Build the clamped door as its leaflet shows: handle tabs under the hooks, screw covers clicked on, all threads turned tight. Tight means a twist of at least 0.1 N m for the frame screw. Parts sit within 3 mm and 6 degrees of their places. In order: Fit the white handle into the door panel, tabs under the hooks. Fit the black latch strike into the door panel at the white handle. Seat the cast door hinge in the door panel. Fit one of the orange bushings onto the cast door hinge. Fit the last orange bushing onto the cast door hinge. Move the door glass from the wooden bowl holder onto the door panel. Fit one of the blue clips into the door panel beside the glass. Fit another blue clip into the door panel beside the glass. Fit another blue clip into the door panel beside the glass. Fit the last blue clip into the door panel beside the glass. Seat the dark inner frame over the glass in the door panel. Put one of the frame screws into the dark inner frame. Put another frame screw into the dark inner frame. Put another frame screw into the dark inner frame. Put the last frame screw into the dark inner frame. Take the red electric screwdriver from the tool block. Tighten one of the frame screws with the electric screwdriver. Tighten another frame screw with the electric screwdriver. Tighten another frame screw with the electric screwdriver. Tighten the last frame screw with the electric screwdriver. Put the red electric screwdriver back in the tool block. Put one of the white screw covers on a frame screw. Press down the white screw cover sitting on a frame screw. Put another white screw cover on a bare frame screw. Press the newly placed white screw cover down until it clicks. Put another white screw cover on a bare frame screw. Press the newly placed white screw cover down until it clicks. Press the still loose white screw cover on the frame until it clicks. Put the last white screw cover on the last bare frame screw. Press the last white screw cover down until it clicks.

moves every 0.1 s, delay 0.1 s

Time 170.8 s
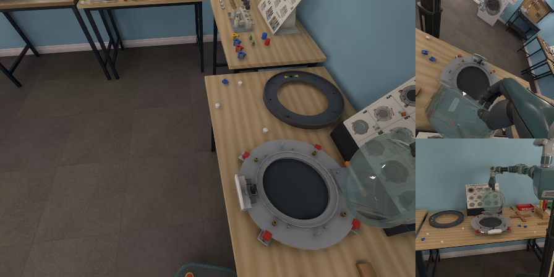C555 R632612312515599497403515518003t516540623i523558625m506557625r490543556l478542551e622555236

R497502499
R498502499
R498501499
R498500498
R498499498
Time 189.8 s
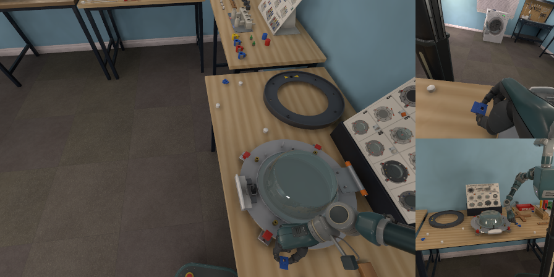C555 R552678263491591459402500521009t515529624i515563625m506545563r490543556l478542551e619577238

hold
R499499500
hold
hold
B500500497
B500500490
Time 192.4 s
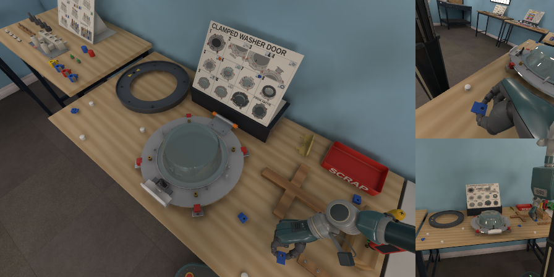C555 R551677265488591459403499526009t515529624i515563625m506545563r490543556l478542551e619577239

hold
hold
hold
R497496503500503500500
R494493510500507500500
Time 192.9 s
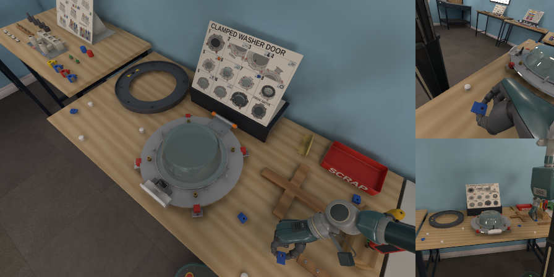C555 R551677265488590459404499526009t515529624i515563625m506545563r490543556l478542551e619577238

R490487521500513500500
R486482529500519500500
R483479536501525499500
R481480541501528499500
R480485543501529499500
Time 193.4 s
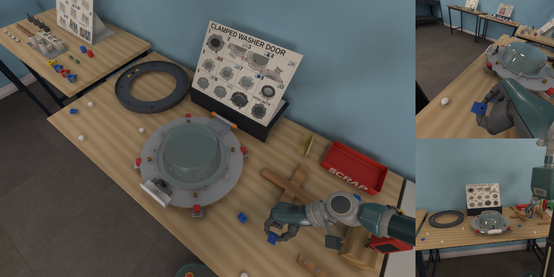C555 R545669279476591465417500555009t515529624i515563625m506545563r490543556l478542551e619574238

R480491542501529499500e498497517
R483496535501524500500e497497521
R486498528501519500500e497501515
R488500523500517500500e496511505
R487499523500518500500e494521497
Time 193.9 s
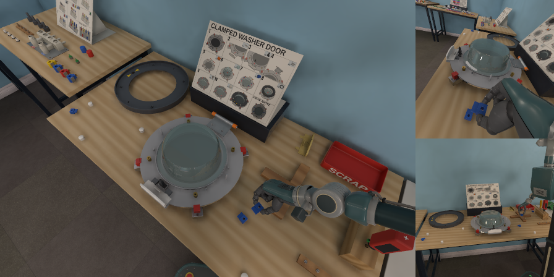C555 R536665299464591478447500585009t515529624i515563625m506545563r490543556l478542551e618574245

R485500527500520499500e491531492
R484500531501522499500
R483500536501525499500
R481500541501528499500
R479504543501530499500t503517495
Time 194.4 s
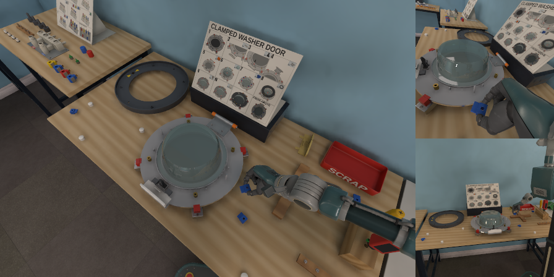C555 R528665316458590492482500598009t515529624i515563625m506545563r490543556l478542551e613590243

R479510543501530499500
R481517539501527499500
R483522533501523499500
R486521524501518499500
R490518515501512499500
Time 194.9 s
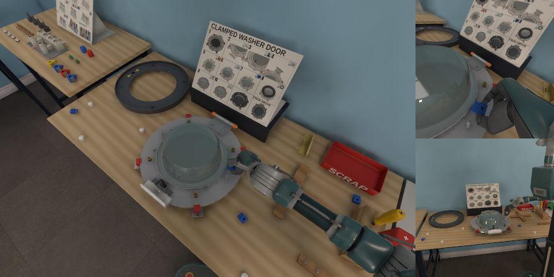C555 R519673336459590512529500596009t516529624i515563625m506545563r490543556l478542551e592615247

R495511508500506499500
R498505502
hold
hold
hold
R497500500501500500500t501517495
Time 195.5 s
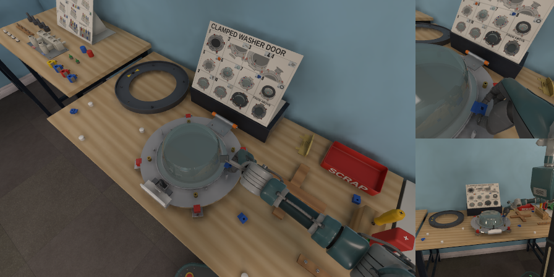C555 R518677340461591515536500593009t516529624i515563625m506545563r490543556l478542551e585620249

R497501501501500501500
R497502501501499502500
R498502502
R499502501500499501500
hold
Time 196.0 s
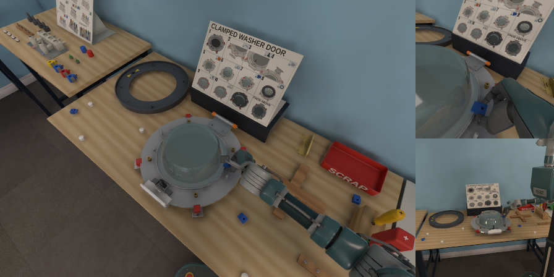C555 R517678340459590516536500593009t515529624i515563625m506545563r490543556l478542551e584621248

hold
hold
hold
R498501498500501501500
R498502498
R499504499500501500500
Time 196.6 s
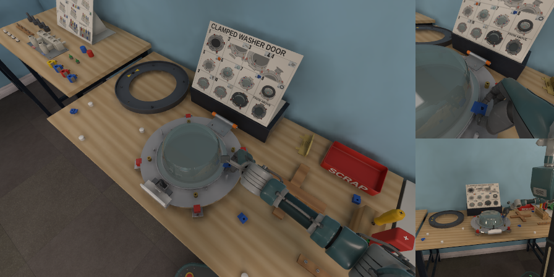C555 R517678340457589516536501593009t515529624i515563625m506545563r490543556l478542551e584621248

R499504500
R499505499
R499505499e501500502
R499505499
R499504500
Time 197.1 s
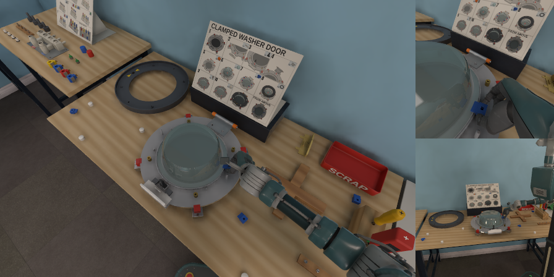C555 R517681340458589516536500593009t515529624i515563625m506545563r490543556l478542551e583621248

R499504499
R499504499
R499505499
R499504499
R499499499
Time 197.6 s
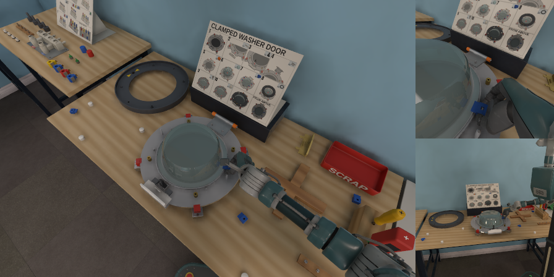C555 R517682341458589516536500593009t515529624i515563625m506545563r490543556l478542551e583622249

hold
hold
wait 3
Rt500512497i502489497
R498499499t500503499i501497499
Rt500499500i500501500
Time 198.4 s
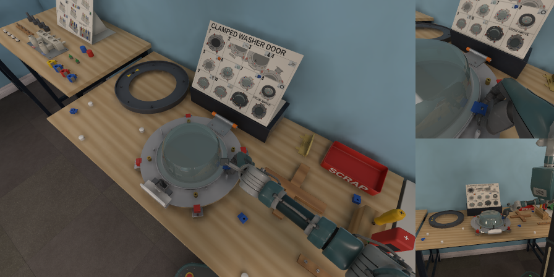C555 R517682340458589516536500593009t515529624i515563625m506545563r490543556l478542551e583622248

R498498498t501498500i500501500
Rt501498500i500501500
Rt501498500i500502500
R499499499t500497500i500503500
hold
